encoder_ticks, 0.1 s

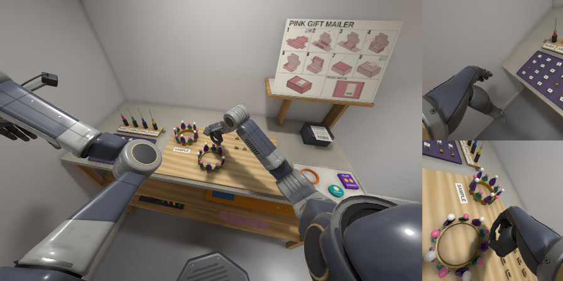R joints 31 51 -51 89 36 -84 12, 577 -148 91, -3 -1 -100, 95 31 -4, 0, tips 17 39 106, 19 51 108, 7 43 69, -10 41 62, -22 40 56. L joints -17 83 50 86 -70 -92 -10, 535 404 279, 0 0 -100, -64 -77 0, 96, tips 15 12 123, 21 -106 124, 4 -106 125, -13 -107 122, -28 -104 102. Torso joints 577. Base. Camera 113 -19 590, 68 -16 -71, -23 -97 0
2404,2627,1462,3062,2455,1093,2182,0,17,39,106,19,51,108,7,43,69,-10,41,62,-22,40,56,1859,2991,2622,3030,1248,1001,1932,96,15,12,123,21,-106,124,4,-106,125,-13,-107,122,-28,-104,102,577,0,0,2048

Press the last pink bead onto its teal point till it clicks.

2371,2618,1442,3070,2338,1065,2369,0,17,41,106,20,49,106,7,43,69,-10,41,62,-21,40,56,1858,2991,2622,3031,1248,1001,1932,96,15,12,123,21,-106,124,4,-106,125,-13,-107,122,-28,-104,102,577,0,0,2048
